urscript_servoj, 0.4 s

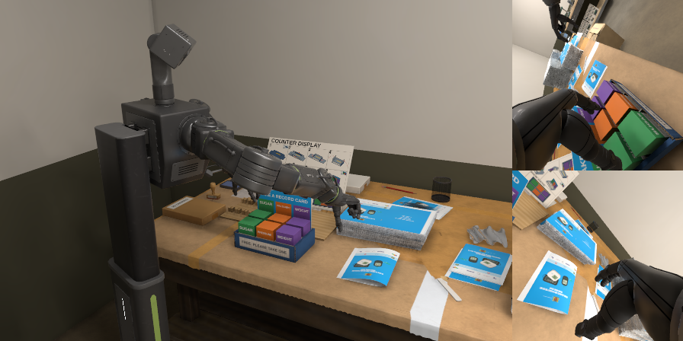R joints 84 108 -111 124 36 -28 40, 392 -459 1039, 19 -16 -97, 98 9 17, 67, tips 13 -1 104, 20 79 105, 5 79 105, -8 34 55, -18 32 50. L joints 82 25 -114 135 25 -66 51, 336 -19 1011, 29 14 -95, -34 94 4, 76, tips 13 6 104, 20 -82 107, 5 -84 106, -8 -34 56, -18 -33 50. Torso joints 857. Base. Camera -641 -1327 1672, 59 74 -33, 78 -63 -3
servoj([1.4746, 1.8813, -1.9316, 2.1689, 0.6267, -0.4958, 0.7018]) # right
rq_move(43) # right
set_thumb([0.013, -0.001, 0.104]) # right
set_index([0.020, 0.079, 0.105]) # right
set_middle([0.005, 0.079, 0.105]) # right
set_ring([-0.008, 0.034, 0.055]) # right
set_little([-0.018, 0.032, 0.050]) # right
servoj([1.4398, 0.4444, -1.9943, 2.3623, 0.4440, -1.1457, 0.8904]) # left
rq_move(16) # left
set_thumb([0.013, 0.006, 0.104]) # left
set_index([0.020, -0.082, 0.107]) # left
set_middle([0.005, -0.084, 0.106]) # left
set_ring([-0.008, -0.034, 0.056]) # left
set_little([-0.018, -0.033, 0.050]) # left
set_torso([0.857])
set_base([0.000, 0.000, 0.0000])

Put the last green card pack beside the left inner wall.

halt
